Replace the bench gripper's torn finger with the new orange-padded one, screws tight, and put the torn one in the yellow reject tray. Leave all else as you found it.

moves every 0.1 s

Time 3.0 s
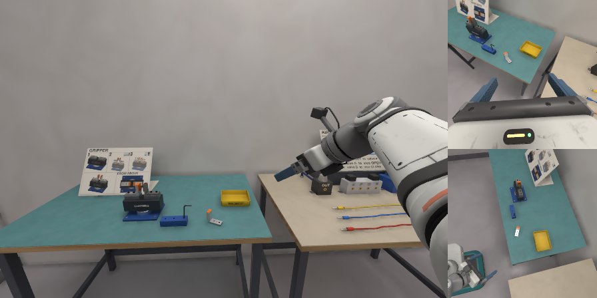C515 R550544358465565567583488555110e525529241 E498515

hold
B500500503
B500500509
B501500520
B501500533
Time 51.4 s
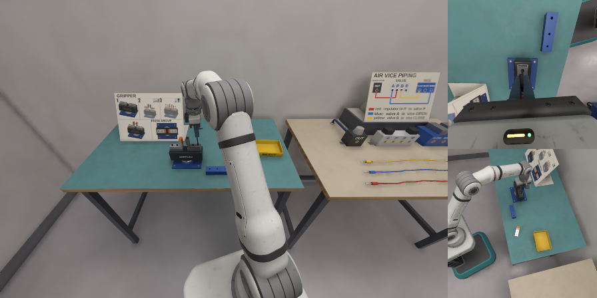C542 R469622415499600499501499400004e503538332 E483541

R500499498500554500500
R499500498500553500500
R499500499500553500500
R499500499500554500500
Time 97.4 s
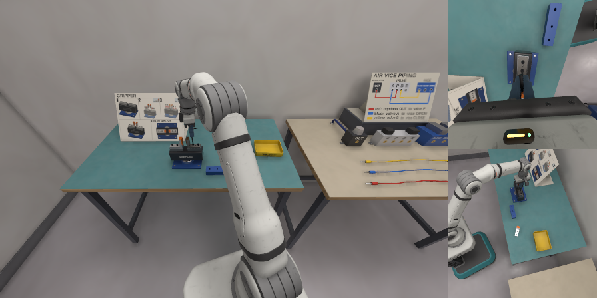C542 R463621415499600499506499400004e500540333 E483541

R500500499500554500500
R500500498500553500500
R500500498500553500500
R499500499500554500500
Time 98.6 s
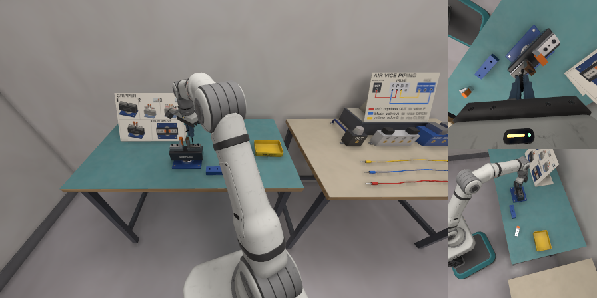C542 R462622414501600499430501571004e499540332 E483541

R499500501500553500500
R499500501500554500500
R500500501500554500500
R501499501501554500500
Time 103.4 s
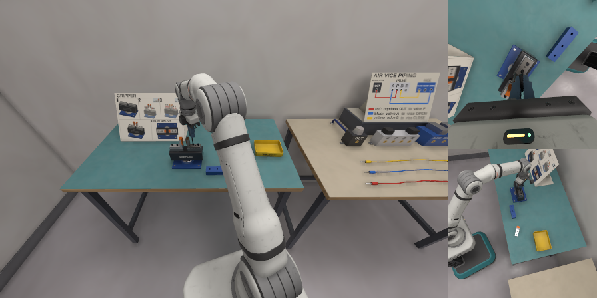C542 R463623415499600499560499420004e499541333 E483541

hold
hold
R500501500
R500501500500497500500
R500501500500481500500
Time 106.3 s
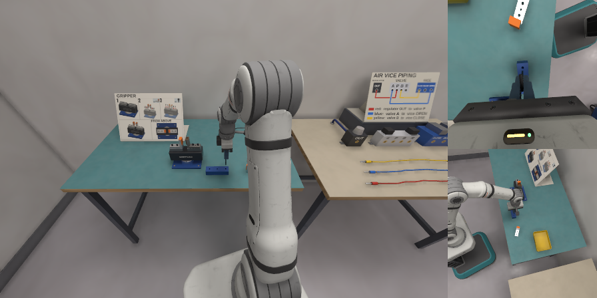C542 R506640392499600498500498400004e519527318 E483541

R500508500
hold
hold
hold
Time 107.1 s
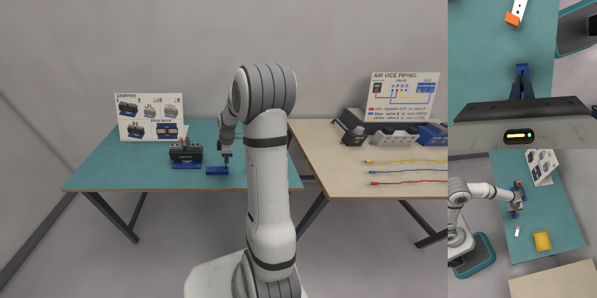C542 R506646392499600499500499400004e518528321 E483541

R500505499
R500504499
R500503500
hold
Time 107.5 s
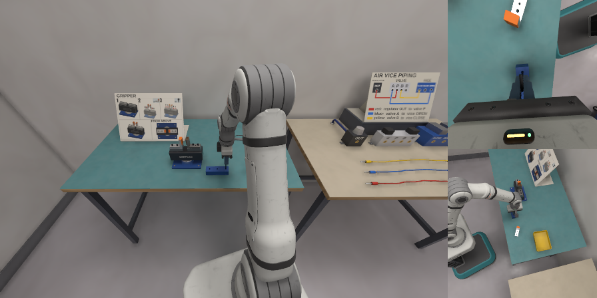C542 R506648392499600499500499400004e518529322 E483541

hold
hold
R502509500500500504500
R503517500500500506516
R503513500500500505500
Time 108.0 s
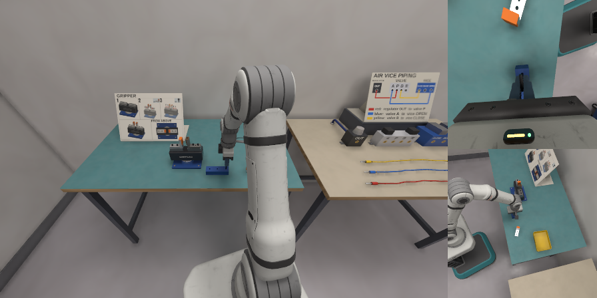C542 R506651392495600499500499400004e519530324 E483541

R501504500
hold
hold
hold
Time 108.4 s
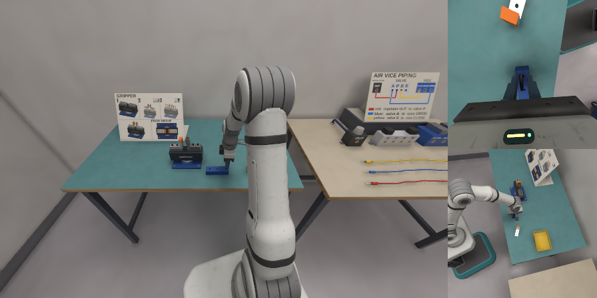C542 R506653392493600499500499400020e519530325 E483541

hold
hold
R500488500
R501476500
R502470499
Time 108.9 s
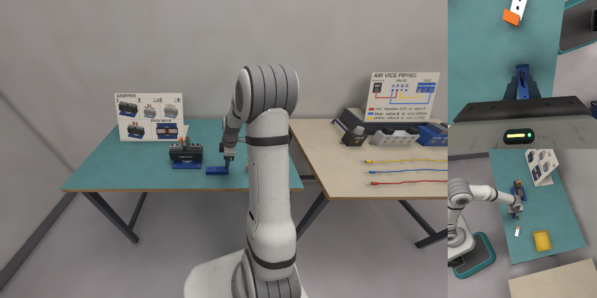C542 R507647392493600500500500400020e520528322 E483541

R500471500
R490471507
R479473513499500499500
R468479518499500498500
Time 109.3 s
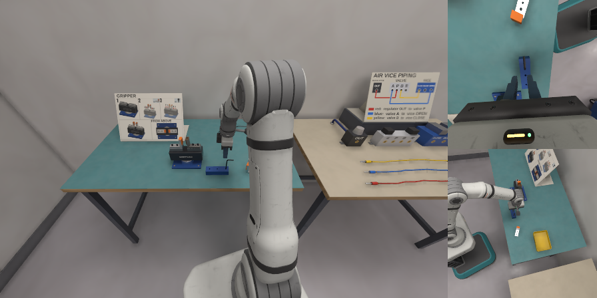C542 R502635395493600499500499400020e519526318 E483541

R462485521500500498500
R460488522500500498500
R460489522500500498500
R461489523500500498500
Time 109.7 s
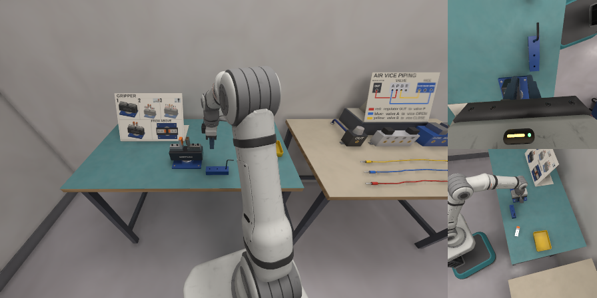C542 R486629404497600499500499400020e511531324 E483541

R461490522
R463495521501500499500
R467501518501500499500
R480508511500500499500
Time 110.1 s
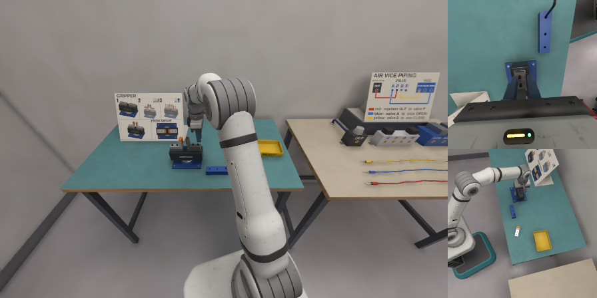C542 R472627413499600499500499400020e503538332 E483541

R494511504
R501507500
hold
hold
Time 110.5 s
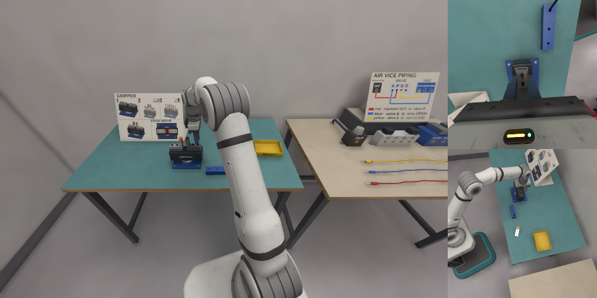C542 R468630415500600499500499400020e501540334 E483541

R500507500
R500513500
R500512500
R500508500
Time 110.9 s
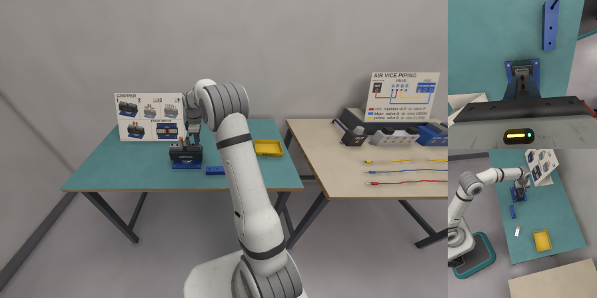C542 R469634415500600499500499400020e501541335 E483541

R500506500
R500505500
hold
hold
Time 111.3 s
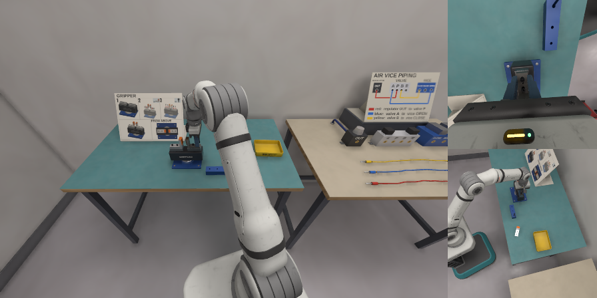C542 R468636415500600499500499400020e501542335 E483541

R500500499500500500480
hold
R500500500
hold
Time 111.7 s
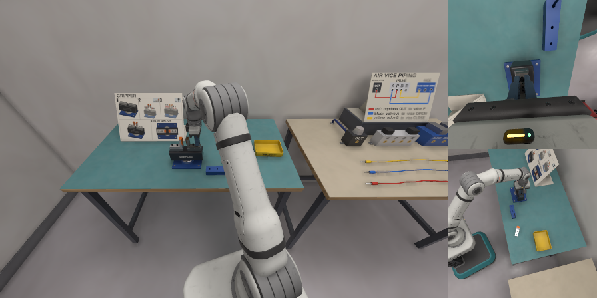C542 R468636415500600499500499400009e501542335 E483541

hold
hold
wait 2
R500491500
R502484498
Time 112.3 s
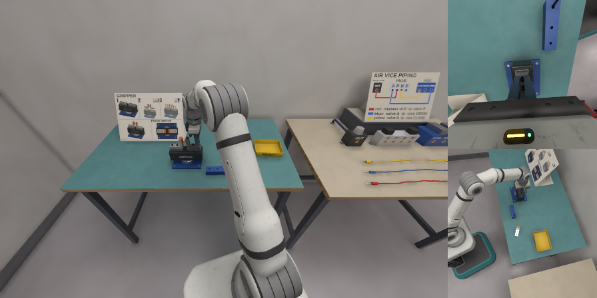C542 R468634415500600499500499400008e501541335 E483541

R512485489
R524493479
R533504472
R536514468
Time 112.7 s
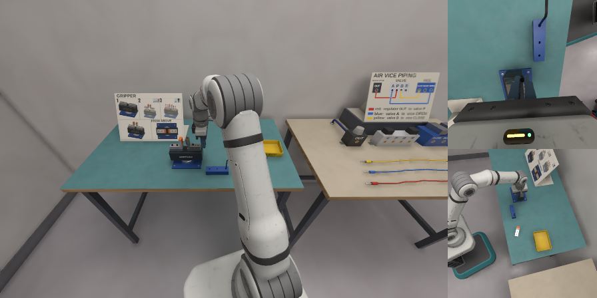C542 R479633405500600499500499400008e506534328 E483541

R537520468
R535522470
R528530476
R518536483
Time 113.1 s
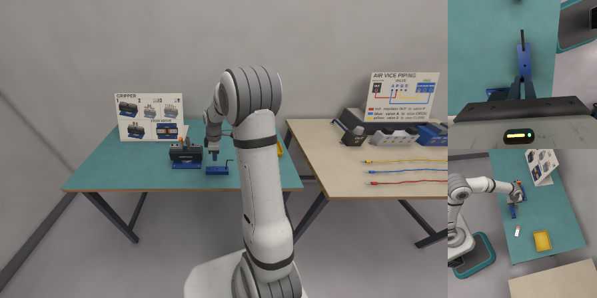C542 R492645393500600499500499400008e512529322 E483541

R509530492
R503518498
R500508500
hold
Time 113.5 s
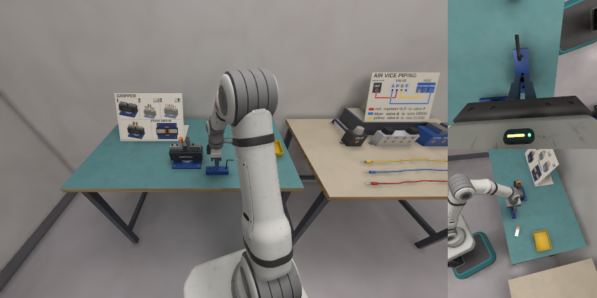C542 R494652392500600499500499400008e512531325 E483541

hold
hold
R500505499
R500510499
R500510500
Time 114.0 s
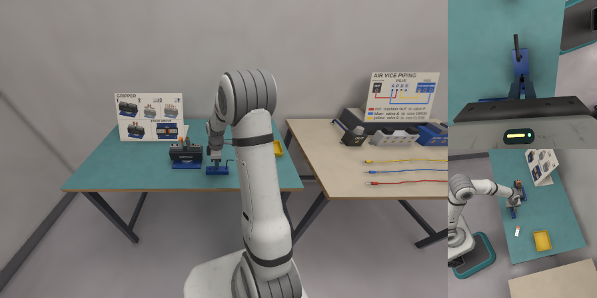C542 R494654392500600499500499400008e512532326 E483541

R500508500
hold
R500501500
hold
hold
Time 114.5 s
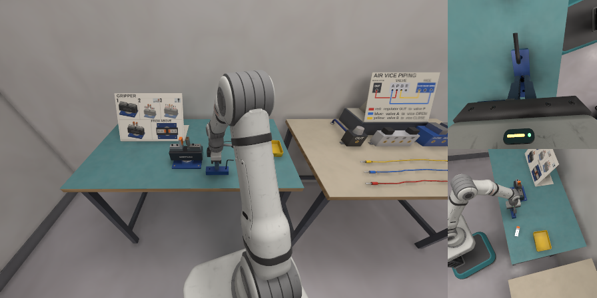C542 R494656392500600499500499400008e511533327 E483541

R500505500
R500508500500500500514
R500507500500500500511
hold
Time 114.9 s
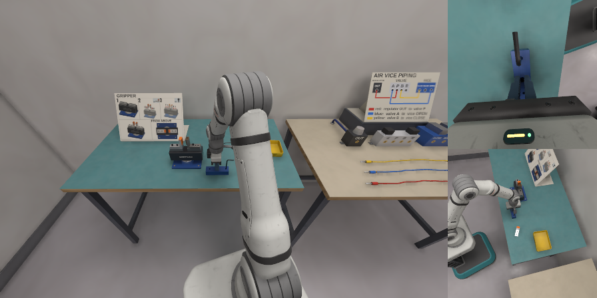C542 R494659392500600499500499400008e511534329 E483541

hold
hold
hold
hold
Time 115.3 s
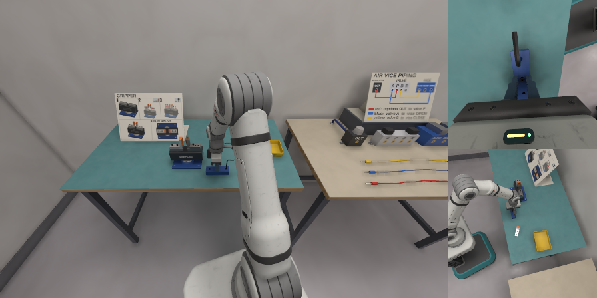C542 R494659392500600499500499400019e511534329 E483541

hold
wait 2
R500495500
R500487500
R499471501
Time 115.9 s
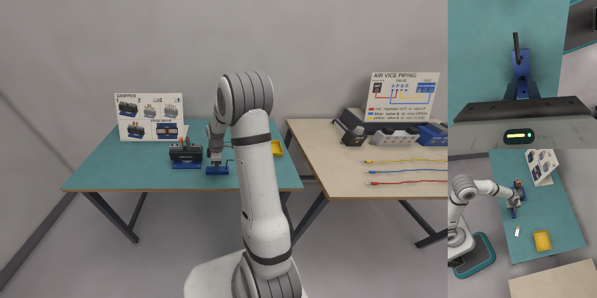C542 R494656392500600499500499400019e511533327 E483541

R495458503
R484457510
R473463518
R465471525
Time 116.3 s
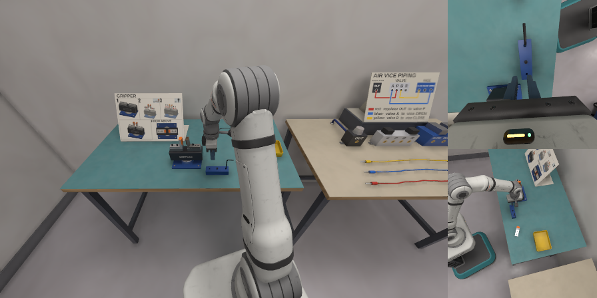C542 R487639397500600499500499400019e511530322 E483541

R462476526
R462478526
R462480527
R463486526
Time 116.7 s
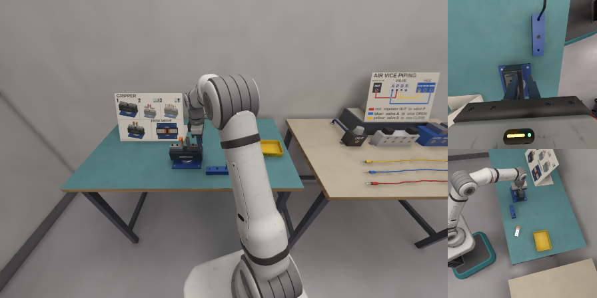C542 R471629408500600499500499400019e503536329 E483541

R467494523
R480503513
R494509504
R500507500
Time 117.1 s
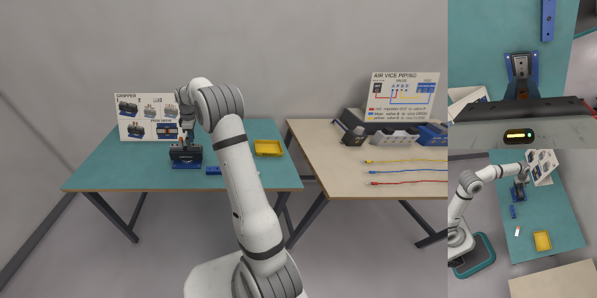C542 R462629415500600498500498400019e498542334 E483541

hold
hold
hold
hold
hold
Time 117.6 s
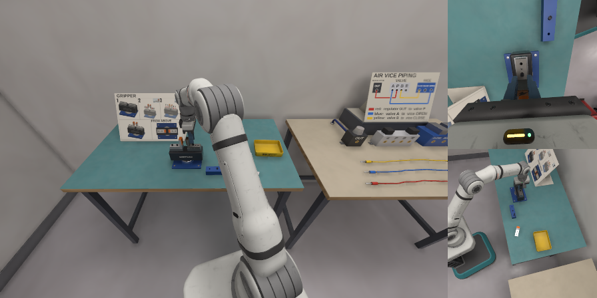C542 R462630415500600499500499400019e498542334 E483541

R501507500
R501513500
R500512500
R500508500
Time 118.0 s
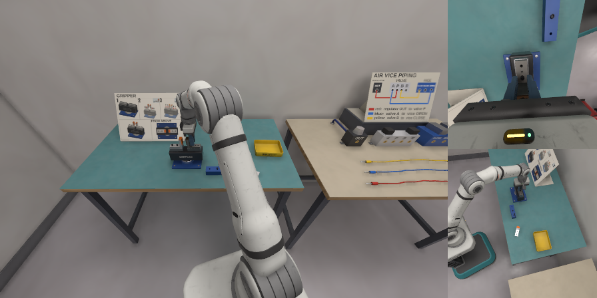C542 R462634415500600499500499400019e498543335 E483541

R500506499
R500505500
R500503500
hold
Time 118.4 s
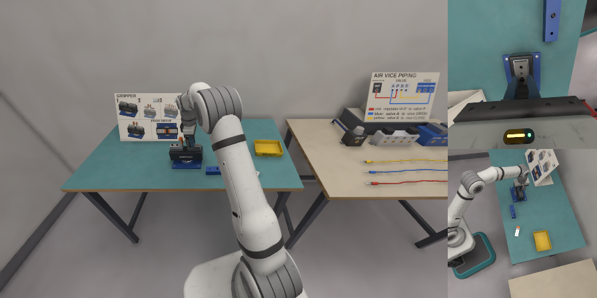C542 R462636415500600499500499400019e498544336 E483541

hold
R500499500500500500481
hold
R500500500
hold
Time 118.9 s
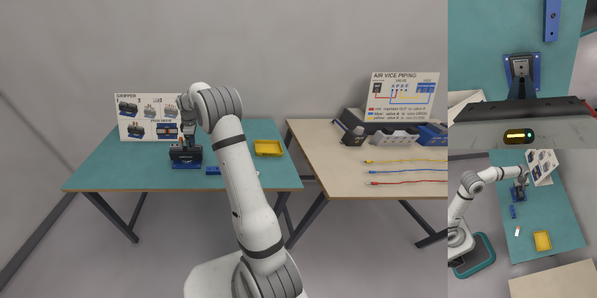C542 R462636415500600499500499400009e498544336 E483541

hold
hold
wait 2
R500492500
R502485498500501500500
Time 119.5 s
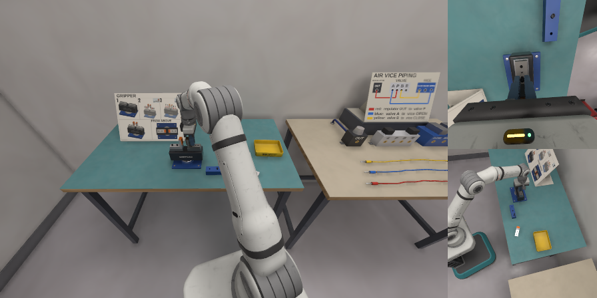C542 R462634415500600499500499400009e498543335 E483541

R511485488500504500500
R521492478500507500500
R528504472500509500500
R531514469500510500500
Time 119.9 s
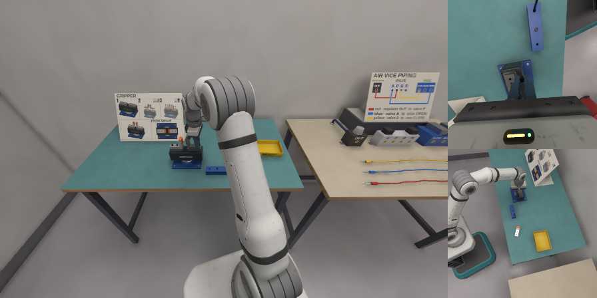C542 R471633405500600499489499401009e503536329 E483541

R532520468500511500500
R531522469500511500500
R524529476499508499500
R515535484499505499500
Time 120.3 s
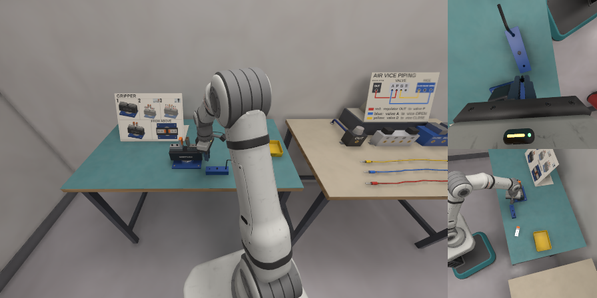C542 R483645393500600499475499403009e508531323 E483541

R507530493
R503518498
R501507499
R500502500
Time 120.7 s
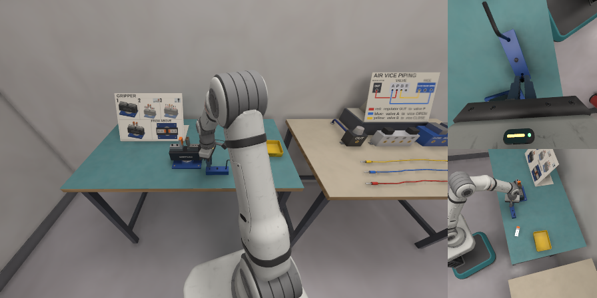C542 R484652392500600499474499403009e507533325 E483541

hold
hold
R500505500
R500510500
R500510500
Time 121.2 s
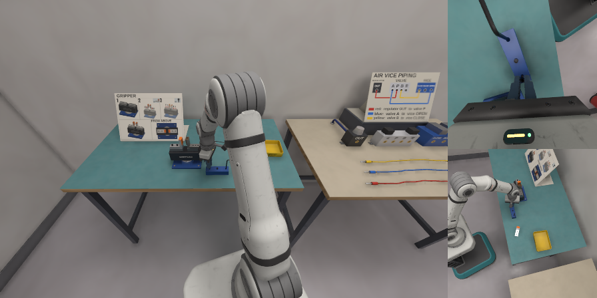C542 R484654392500600499474499403009e507533327 E483541

R500508500
hold
hold
R500500500
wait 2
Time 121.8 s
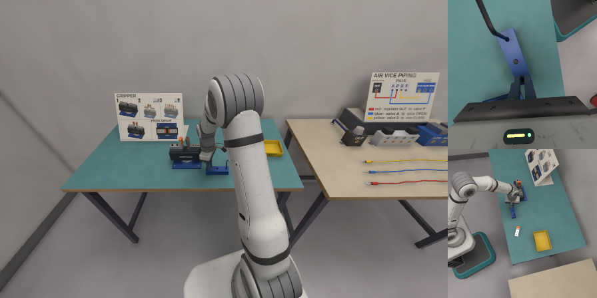C542 R484656392500600499474499403009e507534328 E483541

R500504500
R500508500501500500514
R500507500501500500511
hold
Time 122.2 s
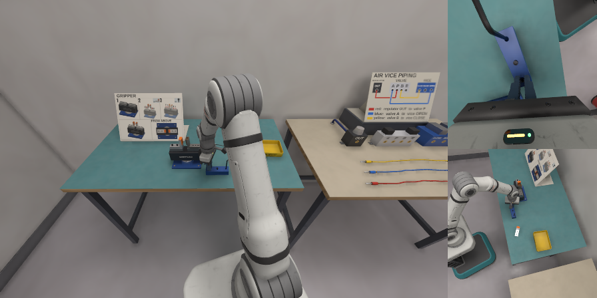C542 R484658392500600499474500403010e506535329 E483541

hold
hold
hold
R500495500
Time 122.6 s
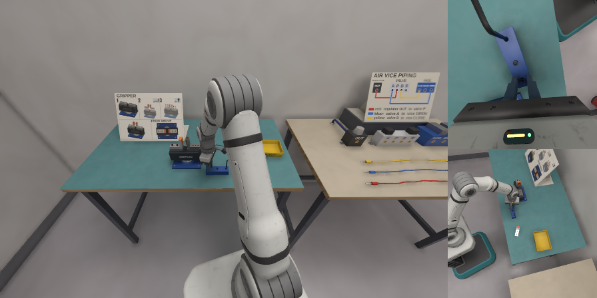C542 R484658392500600499474500403020e506535329 E483541

R499489500
R498481500499495498500
R496477500498489495503
R494481501499486493500
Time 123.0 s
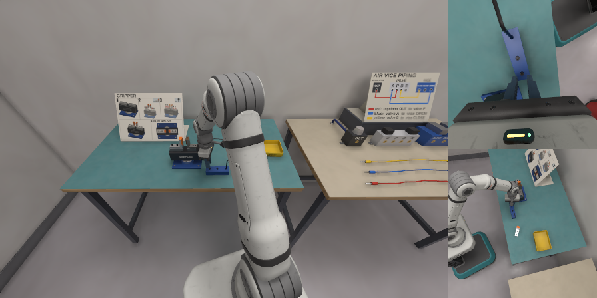C542 R483651392504600498482499402020e506533326 E483541

R493486502499484493500
R493488502500483492500
R493489502500483492500
R493490502501484492500
